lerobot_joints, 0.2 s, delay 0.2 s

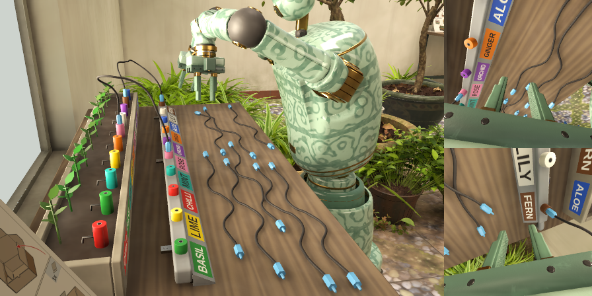R joints 139 39 -105 121 131 -116 26, 519 -199 111, 28 -28 -92, 96 5 27, 36. L joints 138 13 -100 101 154 -121 49, 485 59 134, 5 27 -96, -97 -23 -11, 36. Torso joints 137. Base. Camera 647 1224 437, -17 -91 -37, -98 18 1
{"right_j1.pos": 139.0, "right_j2.pos": 38.6, "right_j3.pos": -105.4, "right_j4.pos": 120.6, "right_j5.pos": 130.8, "right_j6.pos": -116.2, "right_j7.pos": 26.2, "right_grip.pos": 33, "left_j1.pos": 138.3, "left_j2.pos": 13.3, "left_j3.pos": -99.6, "left_j4.pos": 100.5, "left_j5.pos": 154.3, "left_j6.pos": -121.4, "left_j7.pos": 49.0, "left_grip.pos": 33, "t1.pos": 137.0, "forward.pos": 0.0, "left.pos": 0.0, "turn_left.pos": 0.0}

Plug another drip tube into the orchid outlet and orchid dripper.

{"right_j1.pos": 140.1, "right_j2.pos": 28.8, "right_j3.pos": -109.6, "right_j4.pos": 117.8, "right_j5.pos": 135.6, "right_j6.pos": -123.2, "right_j7.pos": 21.7, "right_grip.pos": 33, "left_j1.pos": 142.5, "left_j2.pos": 20.2, "left_j3.pos": -108.3, "left_j4.pos": 113.4, "left_j5.pos": 159.6, "left_j6.pos": -127.1, "left_j7.pos": 48.8, "left_grip.pos": 33, "t1.pos": 136.8, "forward.pos": -0.1, "left.pos": 0.0, "turn_left.pos": 0.0}
